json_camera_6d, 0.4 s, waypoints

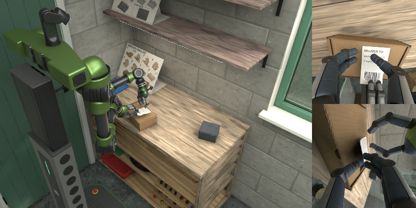R -140 52 2020, 74 2 67, 36 -86 -37, 0, tips 0 -7 145, 12 5 146, -12 5 146. L -88 3 2085, 0 78 63, 57 52 -64, 30, tips 0 24 146, 12 -23 146, -12 -23 146. Camera 2274, 0 -78 -62
{"right": {"position": [-0.140, 0.052, 2.020], "rotation": [-0.564, -0.514, 0.646, 0.359, -0.857, -0.368], "gripper": 0.000, "thumb": [0.000, -0.007, 0.145], "index": [0.012, 0.005, 0.146], "middle": [-0.012, 0.005, 0.146]}, "left": {"position": [-0.088, 0.003, 2.085], "rotation": [0.824, -0.356, 0.441, 0.567, 0.519, -0.640], "gripper": 0.030, "thumb": [0.000, 0.024, 0.146], "index": [0.012, -0.023, 0.146], "middle": [-0.012, -0.023, 0.146]}}

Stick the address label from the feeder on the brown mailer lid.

{"right": {"position": [-0.141, 0.059, 2.023], "rotation": [-0.564, -0.514, 0.647, 0.374, -0.857, -0.354], "gripper": 0.000, "thumb": [0.000, 0.000, 0.141], "index": [0.012, 0.000, 0.144], "middle": [-0.012, 0.000, 0.144]}, "left": {"position": [-0.069, 0.038, 2.074], "rotation": [0.828, -0.352, 0.437, 0.561, 0.520, -0.644], "gripper": 0.030, "thumb": [0.000, 0.024, 0.146], "index": [0.012, -0.023, 0.146], "middle": [-0.012, -0.023, 0.146]}}
